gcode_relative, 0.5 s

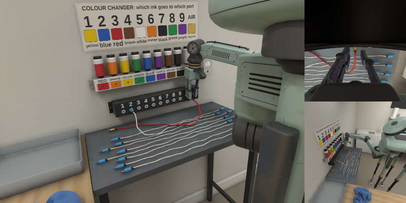R 757 -177 118, 16 0 -99, -1 -100 0, 30. Base. Camera -10 360 416, 88 -35 -33, -40 -91 -8

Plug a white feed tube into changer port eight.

G91 G1 X-30.1 Y-19.6 Z24.6 A0.0 B0.2 C-18.1 S29.8
